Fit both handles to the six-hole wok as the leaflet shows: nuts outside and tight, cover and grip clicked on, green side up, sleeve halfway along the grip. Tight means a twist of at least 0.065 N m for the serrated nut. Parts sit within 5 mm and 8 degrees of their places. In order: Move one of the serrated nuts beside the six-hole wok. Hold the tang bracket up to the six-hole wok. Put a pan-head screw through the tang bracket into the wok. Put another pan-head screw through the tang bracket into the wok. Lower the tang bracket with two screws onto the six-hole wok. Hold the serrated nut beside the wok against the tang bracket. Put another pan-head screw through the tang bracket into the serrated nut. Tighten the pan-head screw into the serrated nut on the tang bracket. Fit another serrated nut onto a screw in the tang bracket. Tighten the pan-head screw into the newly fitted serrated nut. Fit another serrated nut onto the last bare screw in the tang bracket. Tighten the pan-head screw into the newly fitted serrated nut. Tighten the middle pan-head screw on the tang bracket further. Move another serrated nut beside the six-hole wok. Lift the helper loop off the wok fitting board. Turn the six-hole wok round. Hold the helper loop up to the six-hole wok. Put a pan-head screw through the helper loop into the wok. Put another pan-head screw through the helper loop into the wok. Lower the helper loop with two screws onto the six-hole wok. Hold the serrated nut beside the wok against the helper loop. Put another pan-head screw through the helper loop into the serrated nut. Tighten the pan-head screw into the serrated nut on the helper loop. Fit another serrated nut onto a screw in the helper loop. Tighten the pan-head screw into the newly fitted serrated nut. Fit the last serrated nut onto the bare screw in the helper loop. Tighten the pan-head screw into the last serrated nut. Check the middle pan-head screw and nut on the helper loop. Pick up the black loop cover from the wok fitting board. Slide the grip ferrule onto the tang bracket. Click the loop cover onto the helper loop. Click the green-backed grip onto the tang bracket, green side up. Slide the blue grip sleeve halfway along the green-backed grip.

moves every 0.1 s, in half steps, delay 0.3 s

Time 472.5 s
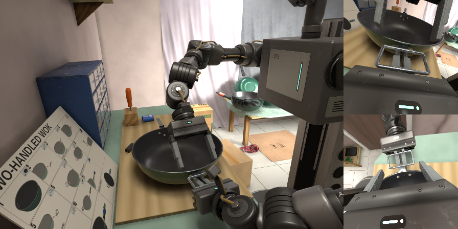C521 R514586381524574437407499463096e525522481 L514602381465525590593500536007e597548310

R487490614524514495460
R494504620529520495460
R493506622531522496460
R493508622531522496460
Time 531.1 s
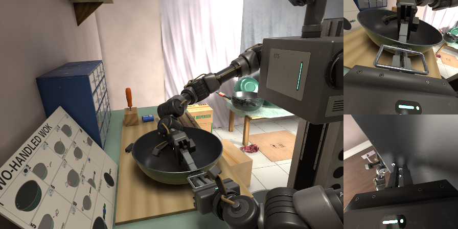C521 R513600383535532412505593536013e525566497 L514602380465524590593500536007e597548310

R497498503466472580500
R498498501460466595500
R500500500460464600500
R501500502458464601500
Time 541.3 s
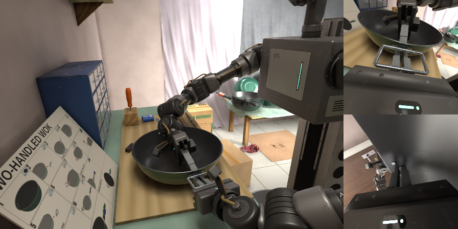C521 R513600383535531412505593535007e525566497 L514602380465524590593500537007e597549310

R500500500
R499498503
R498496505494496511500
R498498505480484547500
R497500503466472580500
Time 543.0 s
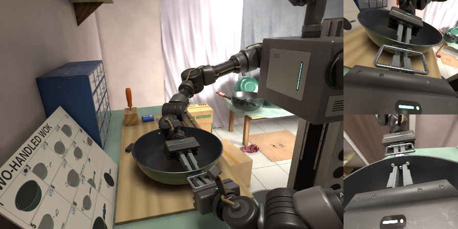C521 R513600384535532412408491461012e520554499 L514602380465524590593500536007e597549310

R500500500460464600500
R500500500463468587500
R503500497478480552500
R504502494
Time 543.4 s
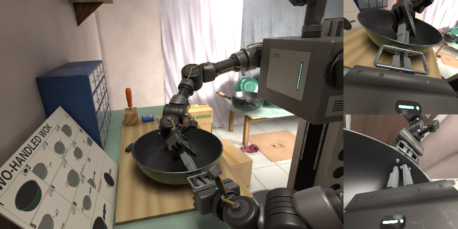C521 R513600384535532412460420455012e520549497 L514602380465524590593500536007e597549310

R502502495
hold
hold
R500500500500500500488
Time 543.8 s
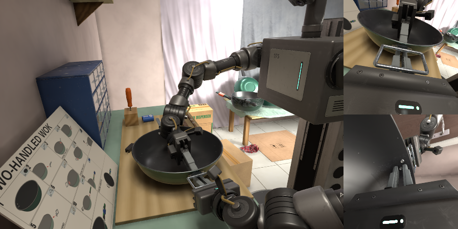C521 R513600383535532412502406467012e520547495 L514602380465524590593500536007e597549310

hold
hold
hold
hold
R500502500512510473500
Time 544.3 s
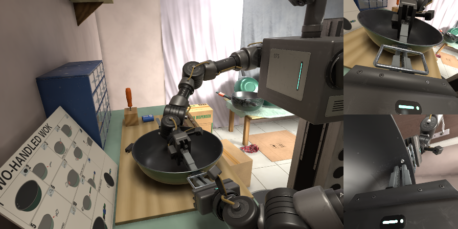C521 R513600383535532412502406467008e521547494 L514602380465524590593500536007e597549310

R499502498527524435500
R499502498539534407500
R500500500542538399500
R500502500542538399500
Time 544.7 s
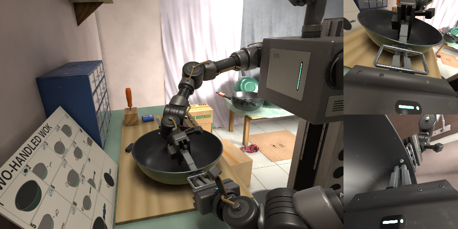C521 R513600383535532412489408462007e520547495 L514602380465524590593500536007e597549310

R500502500541536402500
R500502500542536399500
R500502500542536399500
R500502500541536402500
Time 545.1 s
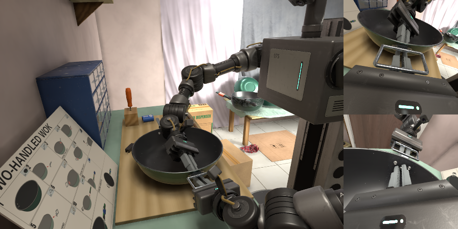C521 R513600383535531412426452454008e520551498 L514602380465524590593500537007e597549310

R500502500542536401500
R500502500542536399500
R499500498540536400500
R499500498541536402500
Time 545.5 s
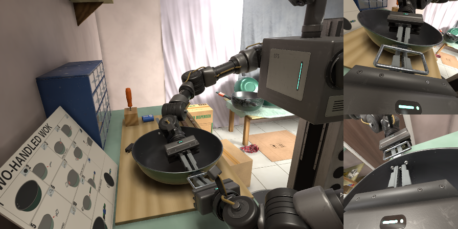C521 R513600383535532412407525473008e521557499 L514602380465524590593500536007e597549310

R499500498542538401500
R499500498542538401500
R498500496541536402500 L498500501
R497500499530526427500
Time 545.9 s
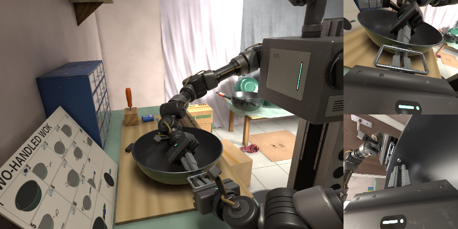C521 R513600383535532412445583508007e523562499 L514602380465524590593500536007e597549310

hold
R499502498503504492500
hold
hold
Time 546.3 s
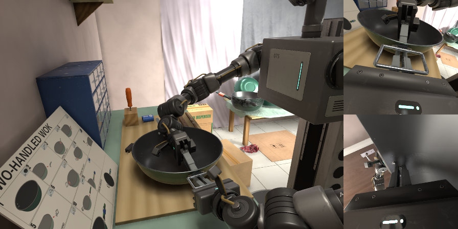C521 R513600383535532412504594535007e525566497 L514602380465524590593500536007e597548310

L499500503500500500510
L499500503500500500507
hold
hold
L500500500503500501500
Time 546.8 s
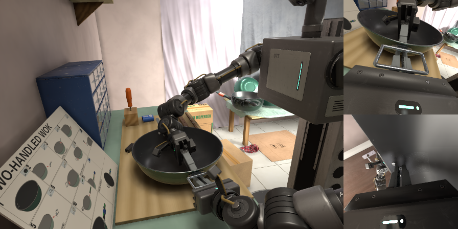C521 R513600383535531412505593535007e525566497 L514602380465524590593500536007e597548310

L500500500513500505500
L498502501524500509500
L498502501530500513500
L500502500526500512500
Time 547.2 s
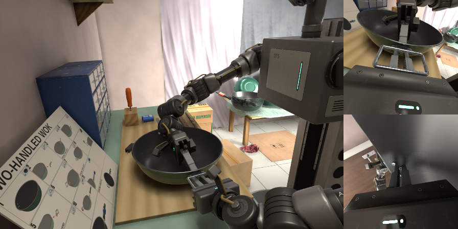C521 R513600383535531412506593535007e525566497 L514602381465524591593500536014e597549310

hold
L500500500505498502500
hold
hold
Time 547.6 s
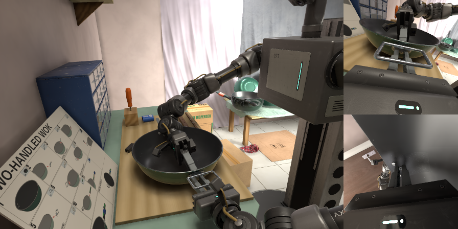C521 R513600383535531412506593535007e525566497 L514602381464505593593500536014e597559313

hold
L500500500
L500500500500500500486
hold
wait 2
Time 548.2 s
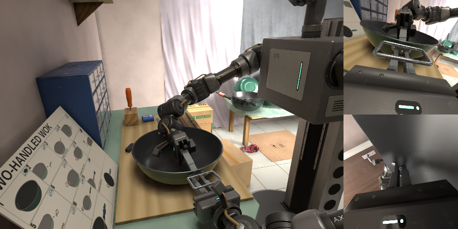C521 R513600383535531412506593535007e525566497 L514602381463503593593500537014e598560313

hold
hold
L500500500500500504500
L500500500494496516500
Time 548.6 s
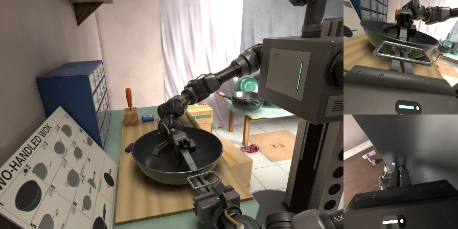C521 R513600383535531412506593535007e525566497 L514602381463503593593500537007e598560313

L498500501490492527500
L498500501486488533500
L497500499486488533500
L500500500486488533500
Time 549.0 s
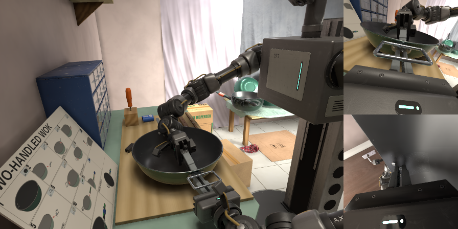C521 R513600383535531412506593535007e525566497 L514602381462502592592504538007e598561313

L500500500486488533500
L499500498486490533500
R499502498501500502500 L500500500487490528500
L500500500492494517500
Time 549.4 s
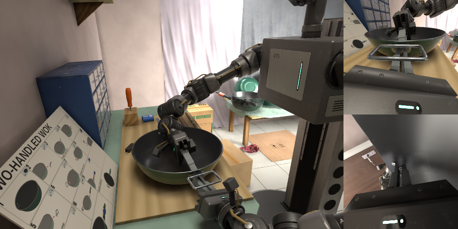C521 R513600383535531412505593535007e525566497 L513602381454501589585528544007e600561312

L500500500
hold
hold
L500500500498500501510
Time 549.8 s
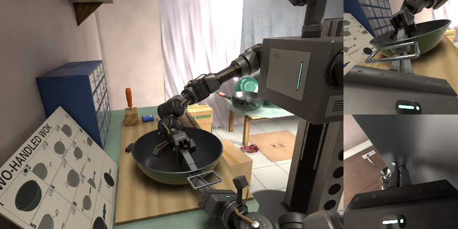C521 R513600383535531412505593535007e525566497 L513602380448498585575547547007e602561312

L500500500498500501507
hold
hold
L500500500503502497500
L500500500507506486500
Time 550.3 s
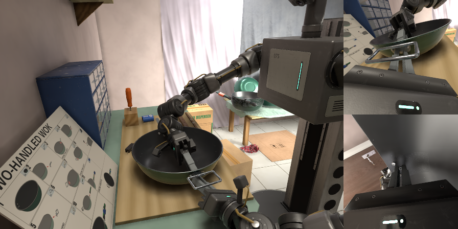C521 R513600383535531412505593535007e525566497 L513602380448499585575547547011e602561312

L500502500511510475500
L500502500514512467500
L501500502514512467500
L501500502514512467500
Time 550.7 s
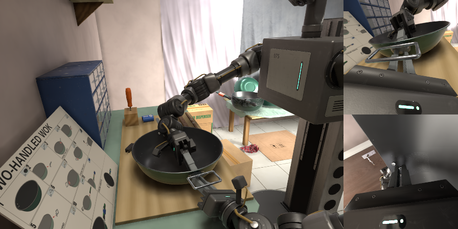C521 R513600383535531412505593535007e525566497 L513602380450499587579541546014e602561312

L501500502514512467500
L501500502514512467500
L502500499514512467500
L502500499512512468500
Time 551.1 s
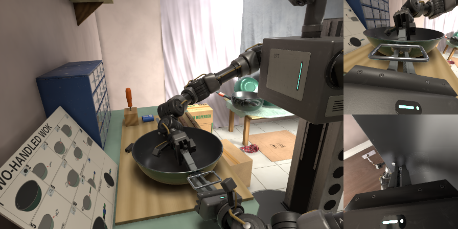C521 R513600383535531412505593535007e525566497 L514602381458502591589517541014e600561312

L502500499512512468500
L501498502514512467500
L501502502514512467500
L501502502514512467500
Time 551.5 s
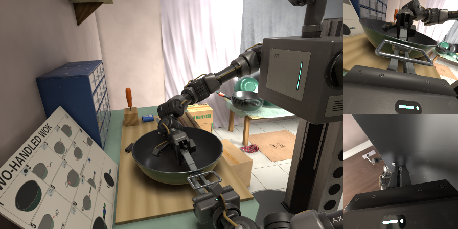C521 R513600383535531412505593535007e525566497 L514602381466502594594493534014e598561313

L501500502514512467500
L503498501514512467500
L502498499512510473500
L502500499506506484500
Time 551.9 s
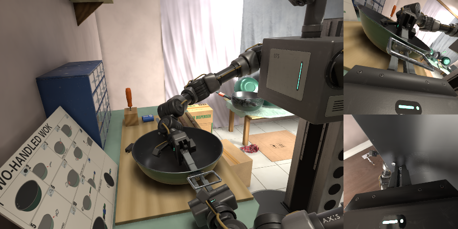C521 R513600383535531412505593535007e525566497 L514602381474501596592471526014e595563316

L500500500502502495500
hold
hold
hold
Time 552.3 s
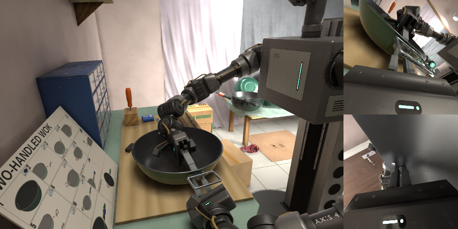C521 R513600383535531412505593535007e525566497 L515602381480498598587453517014e593565317

hold
hold
L499502498
hold
hold
hold
L500500500500500500486
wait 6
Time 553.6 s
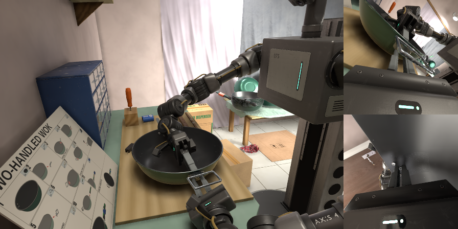C521 R513600383535531412505593535007e525566497 L515602381480498598587453517014e592565317

hold
L498500501499498503500
L498500501494496511500
L498502501490492522500
R500502500 L498502501490490527500
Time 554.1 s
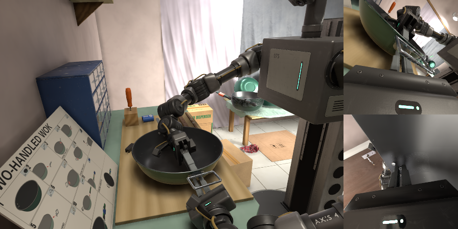C521 R513600383535531412505593535007e525566497 L515602381480498598587453517007e592565317

L498502501490490527500
L498502501489490525500
L498500501488492526500
L498502501488492527500
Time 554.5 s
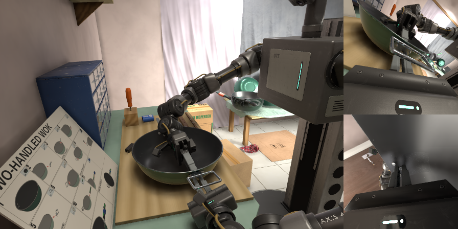C521 R513600383535531412505593535007e525566497 L514602381475500597591467524007e594564316

L498502501491492524500
L500500500493494514500
hold
hold
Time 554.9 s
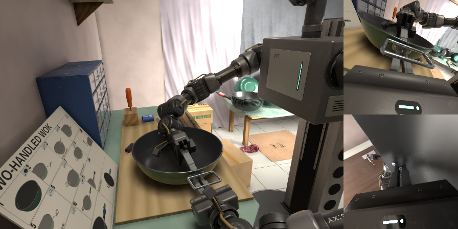C521 R513600383535531412505593535007e525566497 L514602381468502595594486532007e596562314

L498500501495496513500
L498500501489492525500
L498500501487490530500
L498500501488490532500e505492496
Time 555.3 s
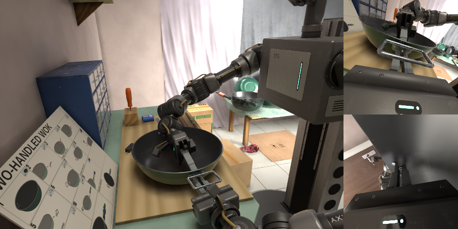C521 R513600383535531412505593535007e525566497 L514602381466502594594491534007e597561314

L497500499486490533500
L497500499486490533500
L498500501486488531500
L498500501486488533500
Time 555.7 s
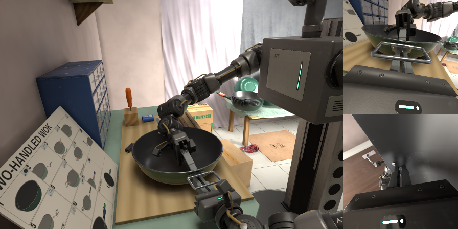C521 R513600383535531412505593535007e525566497 L514602381459502591590513541007e599561313

L498500501486490533500
L500500500487490530500
L500500500
L500500500496498506500
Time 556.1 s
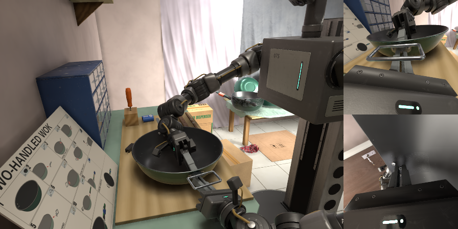C521 R513600383535531412505593535007e525566497 L513602380451500587581537545007e600560312

hold
hold
L500500500498500501510
L500500500500500500506
hold
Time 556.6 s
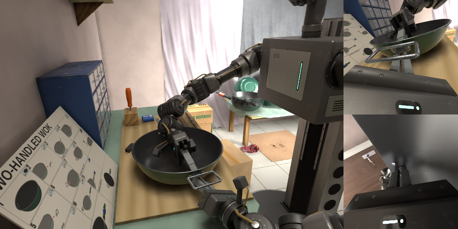C521 R513600383535531412505593535007e525566497 L513602380448498585575547547007e601561312

hold
L500500500500502500500
L500502500504506489500
L501502502509510476500
L501500502514512467500
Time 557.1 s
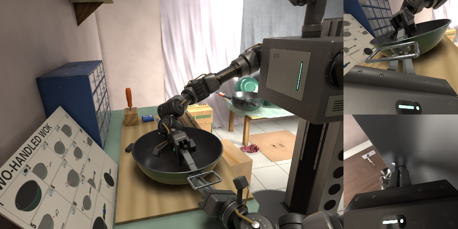C521 R513600383535531412505593535007e525566497 L513602380448498585575547547013e601561312

L501500502514512467500
L500500500514512467500
L501500502514512467500
L503500501514510467500
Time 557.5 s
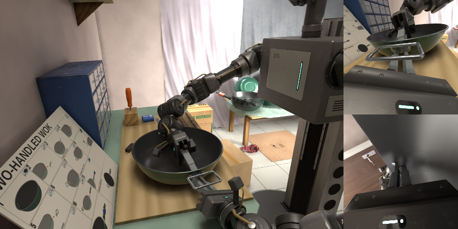C521 R513600383535531412505593535007e525566497 L513602381453500588583534544013e600561312

L503500501514512467500
L503500501514512467500
L500500500512512468500
L501500502512512468500
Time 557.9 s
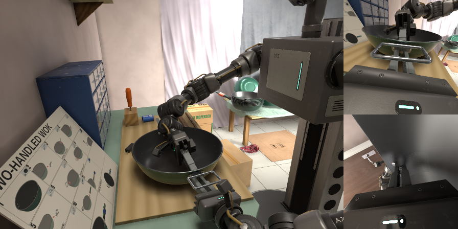C521 R513600383535531412505593535007e525566497 L514602381460502592591509539013e598561313

L501500502512512468500
L503500501514512467500
L503500501514512467500
L500500500514512467500
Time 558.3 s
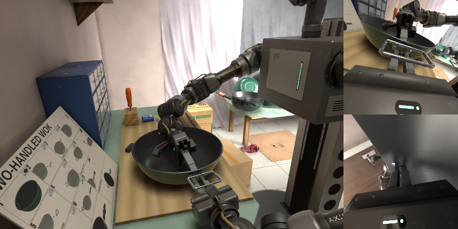C521 R513600383535531412505593535007e525566497 L514602381468502595594488532013e596561314

L500500500513510470500
L501500502509506481500
hold
hold
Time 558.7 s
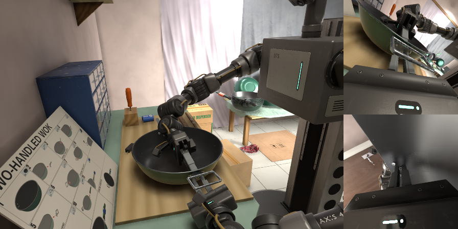C521 R513600383535531412505593535007e525566497 L514602381477499597590461521013e593564317

L499500498500500500487
hold
hold
hold
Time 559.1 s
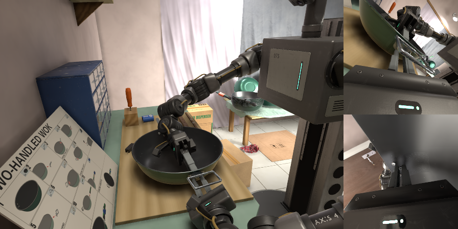C521 R513600383535531412505593535007e525566497 L515602381480498598586453517013e592565318

L498500501499500503500
L498500501494496511500
L498500501491492519500
L498500501489490525500
L497500499488490527500
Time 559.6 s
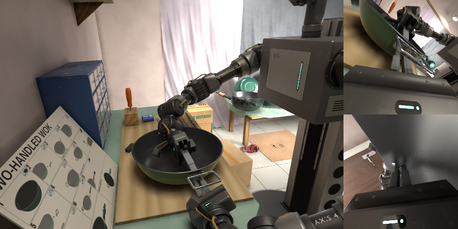C521 R513600383535531412505593535007e525566497 L515602381480498598587453517007e592565318

L497500499488490527500
L498500501488490527500
L497500499490492527500
L498500501489492525500
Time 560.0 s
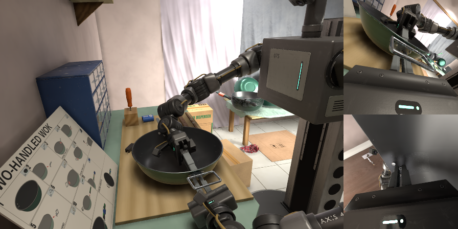C521 R513600383535531412505593535007e525566497 L514602381474500597592468524007e594563316

L500500500494494516500
L500500500
hold
hold
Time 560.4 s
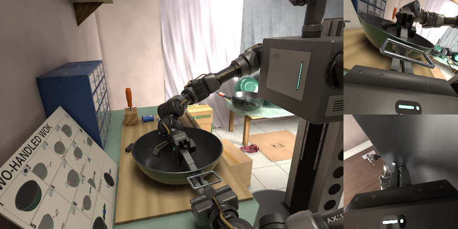C521 R513600383535531412505593535007e525566497 L514602381468502595594487532007e596561314

L500500500495496513500
L498500501489490525500
L498500501486488531500
L498500501486488533500
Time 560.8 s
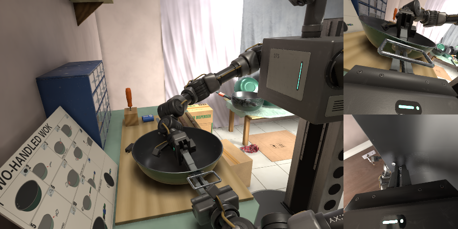C521 R513600383535531412505593535007e525566497 L514602381467502594594491533007e597561314

L497500499486490533500
L498500501488490532500
L497500499486490533500
L500498500486488531500
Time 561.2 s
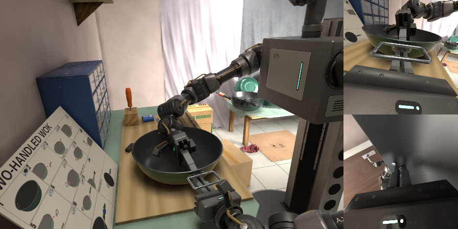C521 R513600383535531412505593535007e525566497 L513602381459502591590514541007e599561313

L500498500486488531500
L500498500487490530500
L500500500492494521500
hold
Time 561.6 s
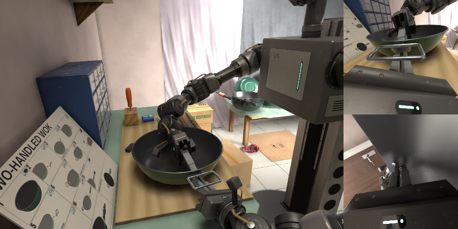C521 R513600383535531412505593535007e525566497 L513602380451500587581536546007e601561312

hold
R498502501501500502510
R498502501501500502505
hold
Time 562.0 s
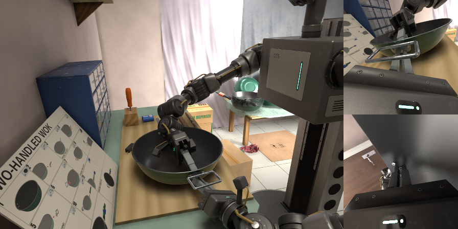C521 R513600383535531412505593535007e525566497 L513602380448498585575547547007e602562312

R500500500
hold
R499496503
R497496508496498506500
